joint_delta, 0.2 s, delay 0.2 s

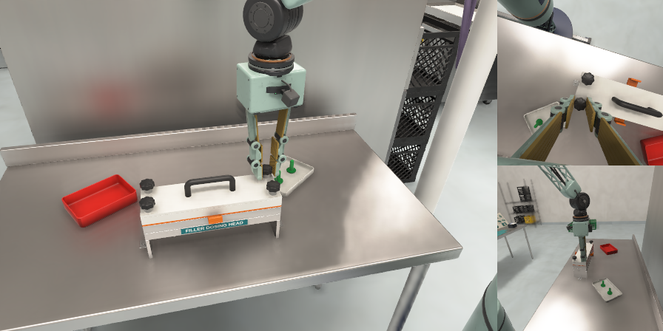R joints 46 23 118 0 38 -144, 468 -446 1011, 0 0 -100, 99 14 0, 30. Torso joints 80. Base. Camera 674 234 1505, -19 -80 -57, -97 23 1

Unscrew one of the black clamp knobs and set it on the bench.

R500500500501500259471 B500500500
